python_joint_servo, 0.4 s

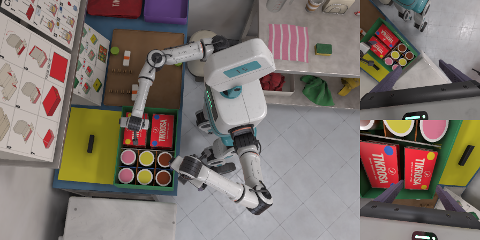R joints 99 -2 -101 65 -87 99 -8, 513 -30 189, 4 -31 -95, 95 -27 13, 112. L joints 165 52 -126 94 -47 115 -103, 337 331 494, 0 0 -100, -64 77 0, 128. Torso joints 397. Base. Camera 434 482 1836, -9 -28 -96, -98 22 3
right.servo_j([1.725, -0.032, -1.770, 1.127, -1.519, 1.724, -0.144])
right.gripper.move(0.112)
left.servo_j([2.879, 0.913, -2.205, 1.633, -0.822, 2.008, -1.806])
left.gripper.move(0.128)
torso.move(0.397)
base.move(0.000, 0.000, 0.000)

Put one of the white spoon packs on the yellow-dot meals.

right.servo_j([1.754, 0.319, -1.752, 1.437, -1.521, 1.680, -0.182])
right.gripper.move(0.074)
